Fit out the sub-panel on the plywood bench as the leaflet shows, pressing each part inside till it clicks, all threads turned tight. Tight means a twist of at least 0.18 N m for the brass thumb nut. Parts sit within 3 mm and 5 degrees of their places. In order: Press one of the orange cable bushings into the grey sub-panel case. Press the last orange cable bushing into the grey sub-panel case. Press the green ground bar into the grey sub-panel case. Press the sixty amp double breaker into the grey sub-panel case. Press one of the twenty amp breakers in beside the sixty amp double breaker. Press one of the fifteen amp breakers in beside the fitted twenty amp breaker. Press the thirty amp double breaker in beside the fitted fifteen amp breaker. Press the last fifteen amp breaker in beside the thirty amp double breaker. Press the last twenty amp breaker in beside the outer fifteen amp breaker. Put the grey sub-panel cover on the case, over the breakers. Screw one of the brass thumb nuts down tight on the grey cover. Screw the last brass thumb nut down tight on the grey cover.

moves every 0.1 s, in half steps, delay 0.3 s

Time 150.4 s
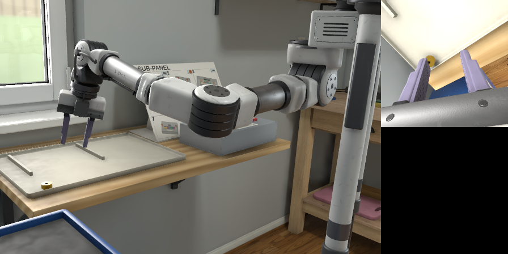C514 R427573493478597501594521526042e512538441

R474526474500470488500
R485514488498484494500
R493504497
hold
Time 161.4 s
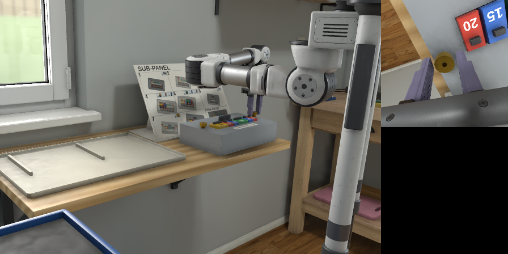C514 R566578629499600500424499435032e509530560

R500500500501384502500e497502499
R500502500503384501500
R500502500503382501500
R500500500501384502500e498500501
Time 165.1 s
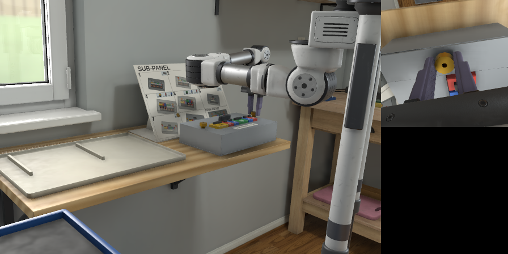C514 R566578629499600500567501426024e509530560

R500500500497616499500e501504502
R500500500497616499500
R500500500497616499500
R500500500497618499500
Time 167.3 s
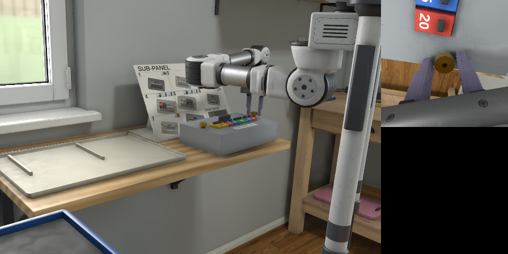C514 R566579629499600500408499539032e509531560

R500500500501384502500
R500502500501384502500
R500500500501384502500
R500500500503384501500e497504499
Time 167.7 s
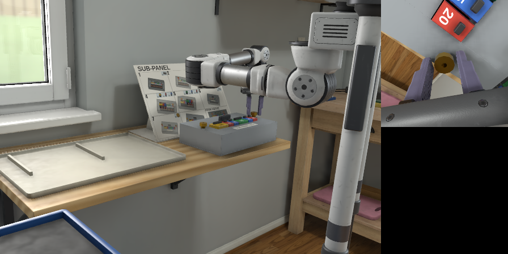C514 R566579629499600500401499483032e509531560

R500500500503384501500
R500500500500384500500
R500500500500384500500
R500500500501384502500e497504499
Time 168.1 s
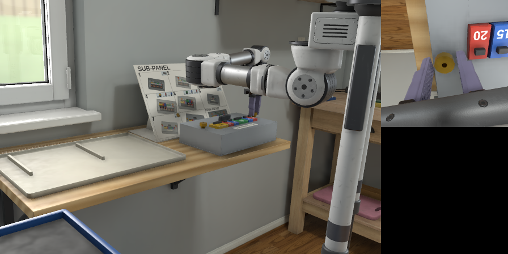C514 R566579629499600500440499420032e509531560

R500500500501384502500
R500500500503384501500
R500500500503384501500
R500500500501384502500e501502502
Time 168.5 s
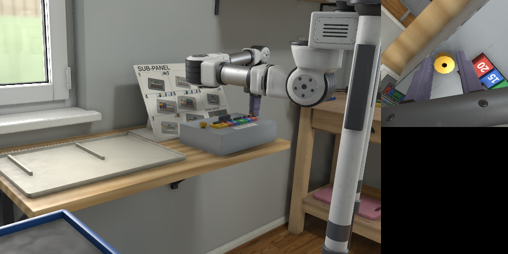C514 R566579629499600500533500406032e509531560

R500500500500382500500
R500500500501382502500
R500500500501384502500
R500500500501384502500e501504502
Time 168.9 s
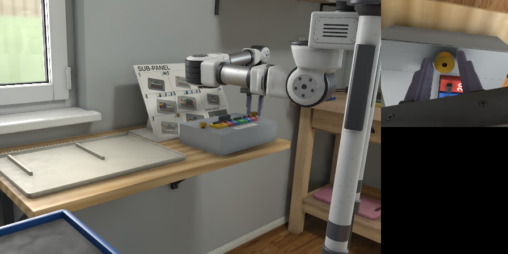C514 R566579629499600500589501455032e509531560

R500500500501384502500
R500500500501384502500
R500500500503384501500
R500500500503384501500e497502499
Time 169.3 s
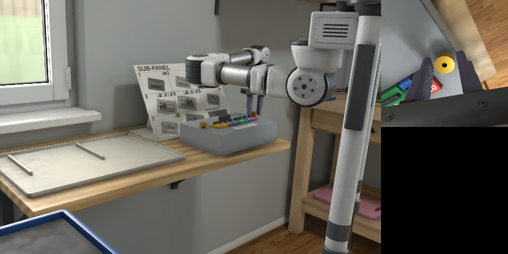C514 R566579629499600500587501550032e509531560

R500500500500392500488
R500500500500432500500
hold
R500500500500496500500
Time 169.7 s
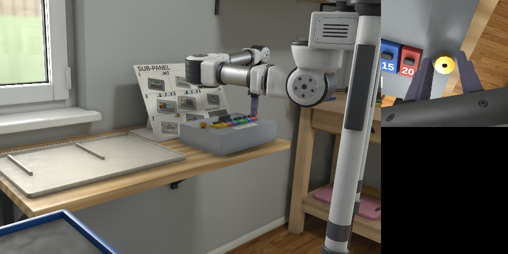C514 R566579629499600500528500596032e509530560

hold
hold
R500500500500508500500
R500500500500550500495
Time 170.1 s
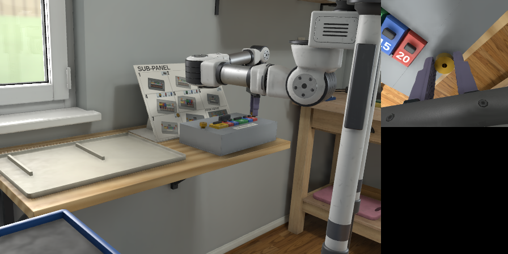C514 R566579629500600500488500599025e509530560

R500500500499592498500
R500500500499612498500e499504503
R500500500497616499500
R502500499497616499500
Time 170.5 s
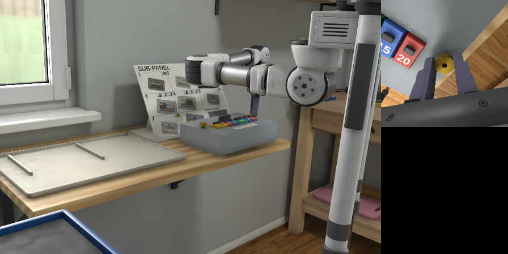C514 R566579629499600500503500600024e509530560

R502500499499616498500
R500500500499616498500
R499500498497616499500e501506502
R499500498497616499500
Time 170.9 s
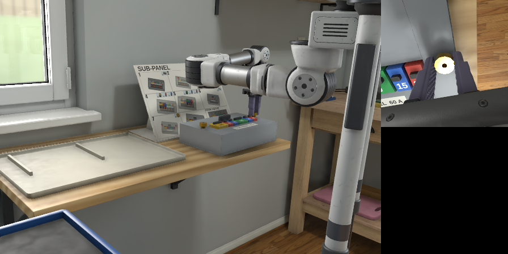C514 R566579629499600500577500564024e509530560

R499500498497618499500
R499500498499618498500
R499500498499616498500
R499500498497616499500
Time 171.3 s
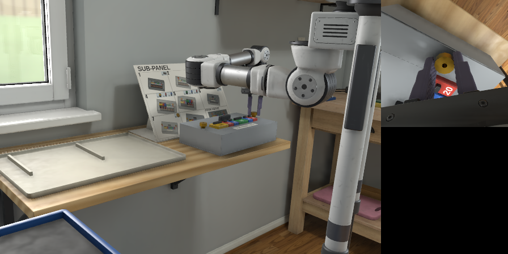C514 R566579629499600500598501482024e509531560

R499500498497616499500
R499500498497616499500e501506502
R499500498497616499500
R499500498497616499500
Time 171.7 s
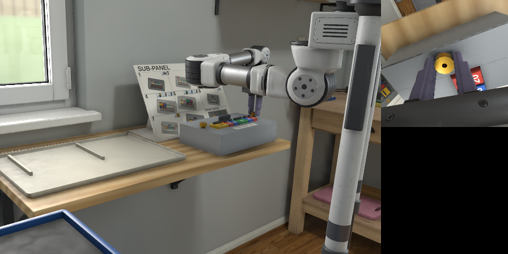C514 R566579629499600500549501413024e509530560

R498500501497616499500
R498500501497616499500
R498500501497616499500
R498500501497616499500
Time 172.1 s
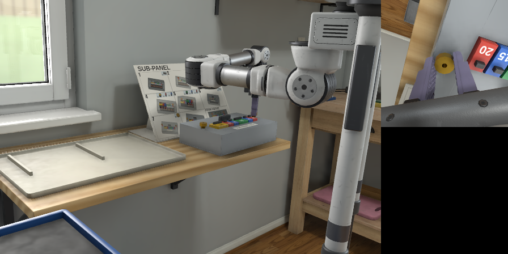C514 R566579629499600501465500406024e509531560

R498500501498616501500
R500500500500618500500e501504502
R500500500500610500510
R500500500500568500508
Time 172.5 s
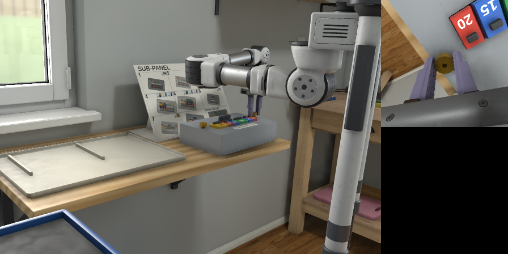C514 R566579629500600500406500466024e509531560

R500500500500524500500
hold
hold
hold
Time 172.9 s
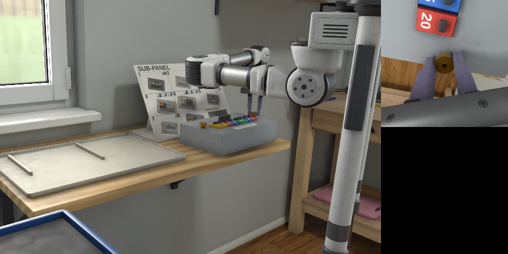C514 R566579629499600500406499535024e509531560

R500500500500492500500
R500500500500452500500
R500500500500408500500
R500500500500388500500e501504502
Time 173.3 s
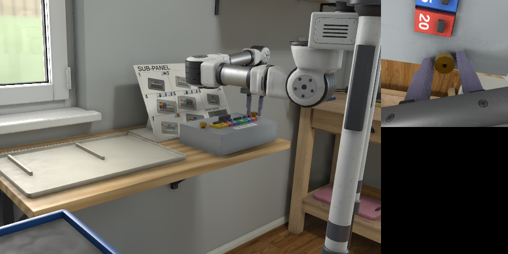C514 R566579629499600500408499539032e509531560

R500500500501384502500
R500500500501384502500
R500500500501384502500
R500500500501384502500e497504499
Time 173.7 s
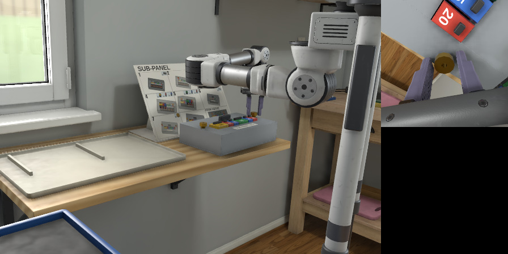C514 R566579629500600500401499483032e509531560

R500500500503384501500
R500500500503384501500
R500500500501382502500e501502502
R500500500500382500500
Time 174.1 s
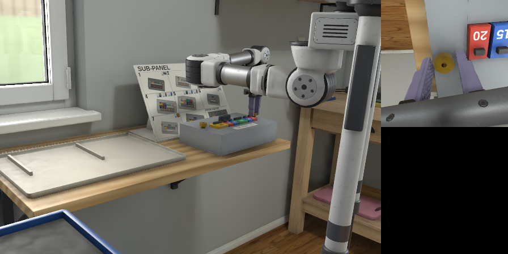C514 R566579629499600500449499414032e509531560

R500500500500384500500
R500500500501384502500
R500500500501384502500e501502502
R500500500503384501500
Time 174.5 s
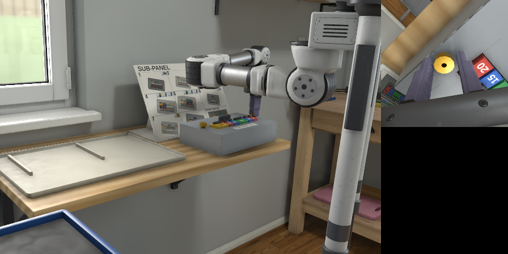C514 R566579629499600499534500406032e509531560

R500500500503384501500
R500500500501384502500e501500502
R500500500501384502500
R500500500501384502500
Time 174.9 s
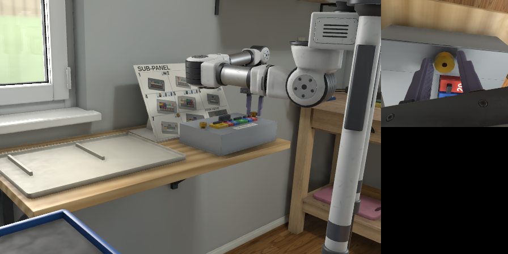C514 R566579629500600500594500465032e509531560

R500500500501384502500e501502502
R500500500501384502500
R500500500500384500500
R500500500503384501500
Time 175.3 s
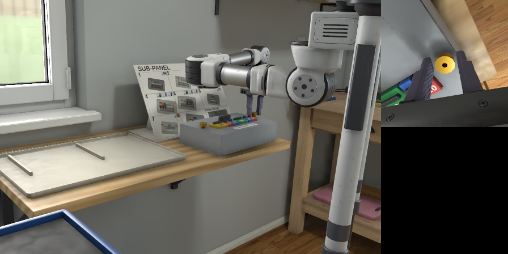C514 R566579629499600500587501549032e509530560

R500500500501392502488e497502499
R500500500500432500500
R501500502500476500500
R500500500500496500500
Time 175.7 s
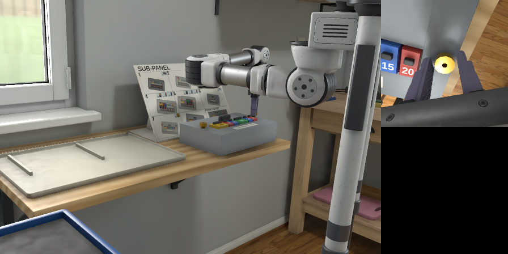C514 R566579629499600500518500598032e509530560

hold
hold
hold
R500500500500500500495
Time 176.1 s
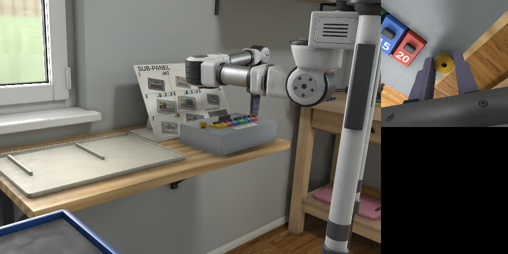C514 R566579629499600500488500599025e509531560

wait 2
R500500500500548500500
R500500500500598500500
R500500500499616498500
R500500500499616498500
R500500500497616499500e501506502
R500500500497616499500
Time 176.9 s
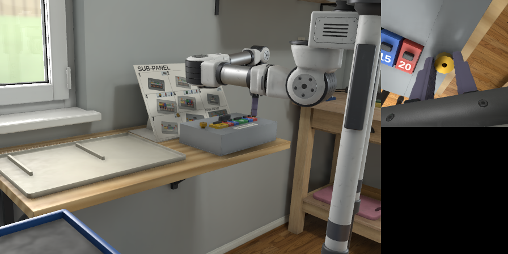C514 R566579629499600500523500597024e509530560

R500500500497616499500
R500500500499616498500
R500500500499616498500
R500500500499616498500
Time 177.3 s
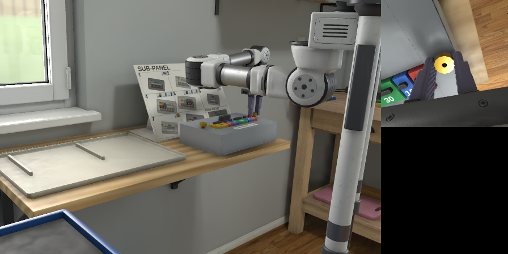C514 R566579629499600500589501545024e509531560

R500500500499616498500
R500500500499616498500
R500500500497616499500e501506502
R500500500497616499500
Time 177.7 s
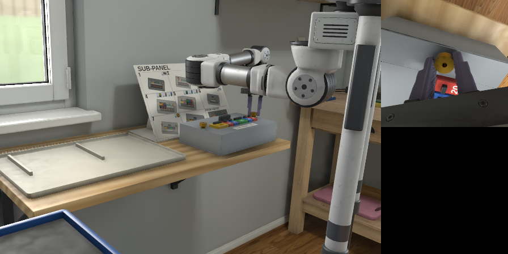C514 R566579629499600500592501461024e509530560

R500500500497618499500
R500500500497618499500
R500500500497616499500
R500500500497616499500
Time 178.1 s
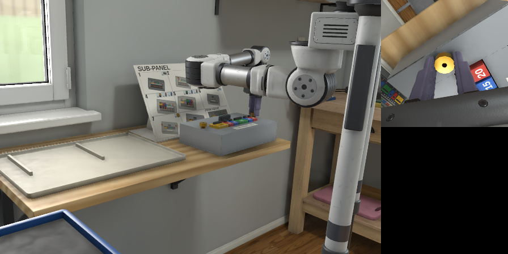C514 R566579629499600500540501408024e509531560

R500500500497616499500e501506502
R500500500497616499500
R500500500497616499500
R500500500497616499500
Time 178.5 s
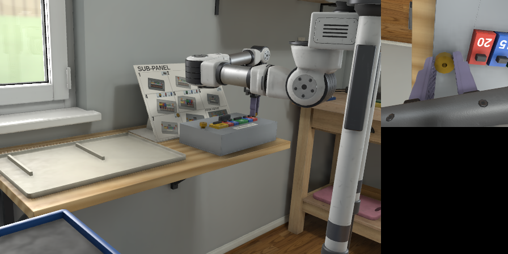C514 R566579629499600501446500416024e509530560

R500500500497616499500
R500500500497610499510
R500500500500570500508
hold
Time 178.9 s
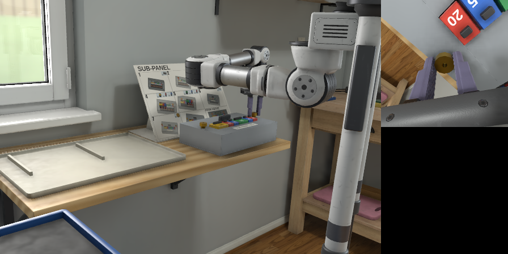C514 R566579629499600500403500477024e509531560

hold
R500500500500492500500
R500500500500452500500e501506502
R500500500500410500500
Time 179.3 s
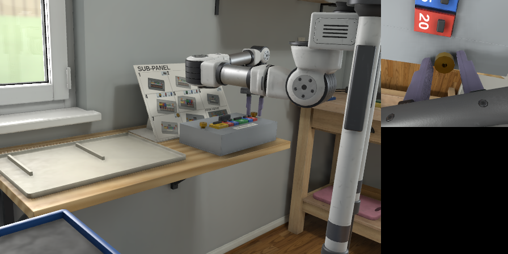C514 R566579629499600500408499539034e509530560

R500502500500390500500
R500500500501386502500
R500500500501386502500
R500500500501386502500
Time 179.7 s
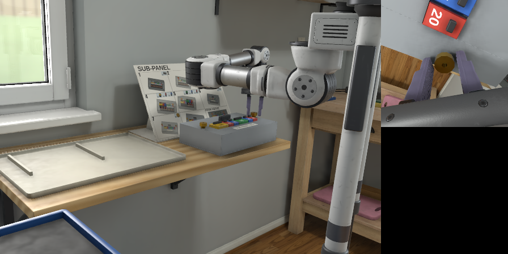C514 R566579629499600500401499516032e509531560

R500500500501386502500e497508499
R500500500503386501500
R500500500502386499500
R500500500500386500500
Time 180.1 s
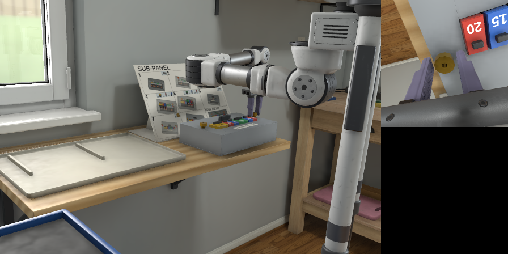C514 R566579629499600500430499428032e509530560

R500500500501386502500e501502502
R500500500501386502500
R500500500501386502500
R500500500501386502500e497502499
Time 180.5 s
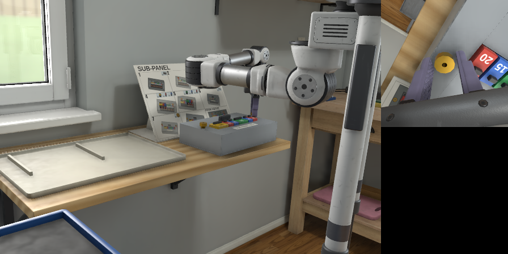C514 R566579629500600500498500400032e509531560

R500500500503386501500
R500500500503386501500
R500500500501386502500
R500500500500386500500e501502502
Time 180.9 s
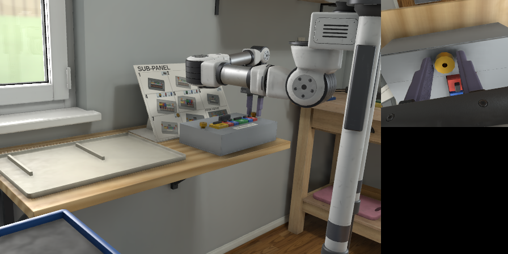C514 R566579629499600500581501441032e509531560

R500500500500386500500
R500500500501386502500
R500500500501386502500
R500500500501394502486e497506499
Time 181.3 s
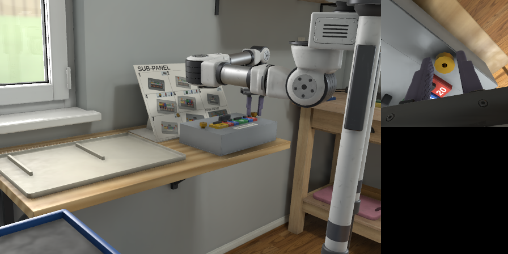C514 R566579629499600500597501522032e509531560

R500500500501432502500
hold
R500500500500496500500
hold
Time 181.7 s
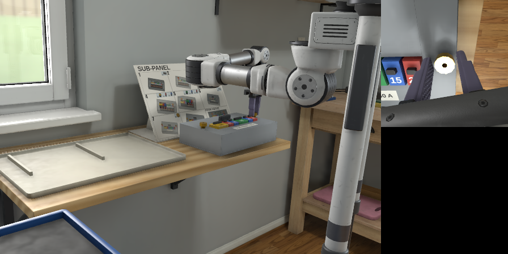C514 R566579629499600500549501587032e509531560

hold
hold
hold
hold
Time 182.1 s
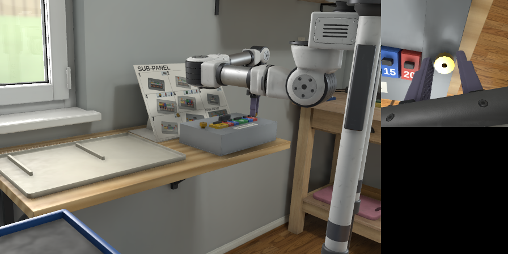C514 R566579629499600500539501592032e509531560

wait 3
R500500500500546500500
R500500500499592498500
R500500500499608498500
R500500500499608498500
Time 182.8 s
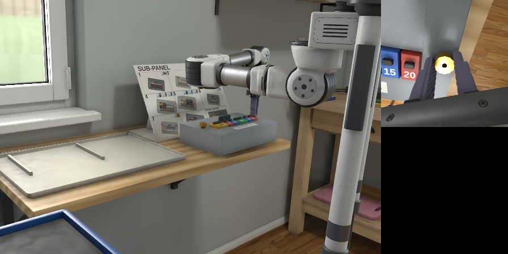C514 R566579629499600500539501592024e509531560

R500500500499608498500
R500500500497610499500e501504502
R500500500497610499500
R500500500499608498500
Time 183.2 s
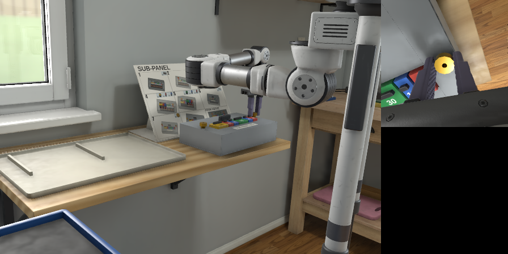C514 R566579629499600500591501542024e509531560

R500500500499608498500
R499500498499610498500
R499500498499610498500
R499498498497610499500e501504502
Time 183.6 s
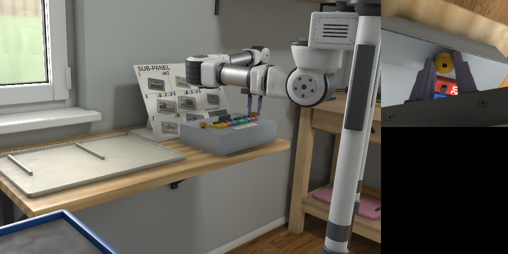C514 R566579629499600500596501472024e509531560

R500498500497608499500
R500498500497608499500
R500498500497610499500
R500498500497610499500
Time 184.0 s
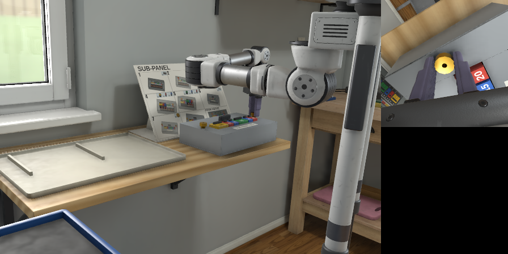C514 R566579629499600500535501406024e509531560

R500498500497608499500
R500498500497604499500
R500498500497578499500e501504502
R500498500500550500500
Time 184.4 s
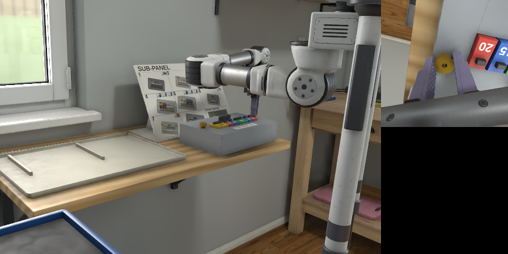C514 R566579629499600500456500410024e509531560

R500498500500536500500
R500498500500532500500
R500498500500532500500
R500498500500534500500
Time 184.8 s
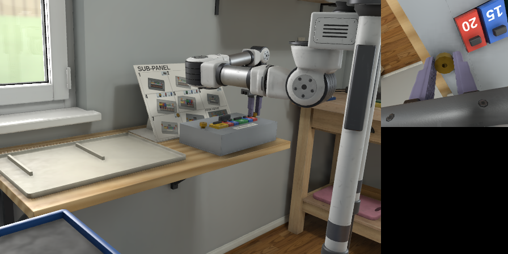C514 R566579629500600500413500450024e509531560

R500498500500534500500
R500498500500532500500
R500498500498532501500
R500498500497532499500
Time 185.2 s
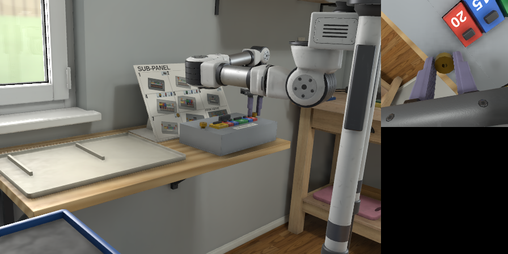C514 R566579629499600500405499470024e509531560

R500498500500534500500
R500498500500532500500
R500500500500494500500
hold
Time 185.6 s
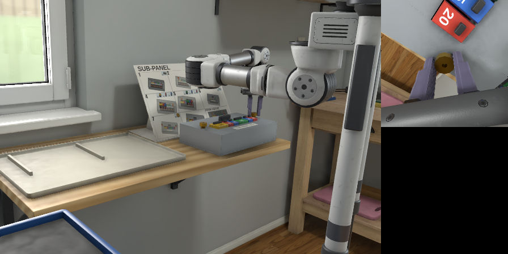C514 R566579629499600499400499497024e509531560

hold
hold
hold
R500500500500510500500
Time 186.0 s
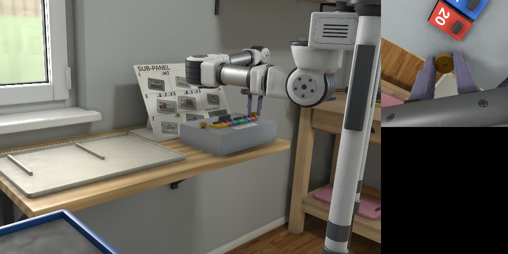C514 R566579629499600500400499501024e509531560

R500500500500522500500
R500500500500518500500
hold
hold
R500500500498504501510
